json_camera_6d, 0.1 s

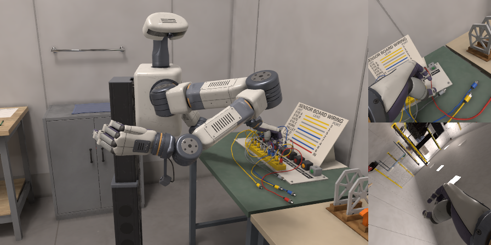R -210 24 815, -80 -40 45, -55 16 -82, 12, tips 15 28 125, 15 66 125, 6 44 74, -10 40 66, -22 39 59. L 431 120 1491, 25 96 12, -95 26 -15, 12, tips 15 -28 125, 15 -66 125, 6 -44 74, -10 -40 66, -21 -39 60. Base. Camera 710, 0 -96 -29
{"right": {"position": [-0.210, 0.024, 0.815], "rotation": [-0.254, 0.902, 0.350, -0.547, 0.164, -0.821], "gripper": 0.012, "thumb": [0.015, 0.028, 0.125], "index": [0.015, 0.066, 0.125], "middle": [0.006, 0.044, 0.074], "ring": [-0.010, 0.040, 0.066], "little": [-0.022, 0.039, 0.059]}, "left": {"position": [0.431, 0.120, 1.491], "rotation": [0.178, 0.075, -0.981, -0.953, 0.261, -0.153], "gripper": 0.012, "thumb": [0.015, -0.028, 0.125], "index": [0.015, -0.066, 0.125], "middle": [0.006, -0.044, 0.074], "ring": [-0.010, -0.040, 0.066], "little": [-0.021, -0.039, 0.060]}, "base": [0.000, 0.000, 0.000]}

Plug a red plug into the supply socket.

{"right": {"position": [-0.210, 0.024, 0.815], "rotation": [-0.255, 0.902, 0.350, -0.548, 0.163, -0.820], "gripper": 0.012, "thumb": [0.015, 0.028, 0.125], "index": [0.015, 0.066, 0.125], "middle": [0.006, 0.044, 0.074], "ring": [-0.010, 0.040, 0.066], "little": [-0.021, 0.039, 0.059]}, "left": {"position": [0.427, 0.151, 1.445], "rotation": [0.237, -0.055, -0.970, -0.938, 0.248, -0.243], "gripper": 0.012, "thumb": [0.015, -0.028, 0.125], "index": [0.015, -0.066, 0.125], "middle": [0.006, -0.044, 0.074], "ring": [-0.010, -0.040, 0.066], "little": [-0.021, -0.039, 0.060]}, "base": [0.000, 0.000, 0.000]}
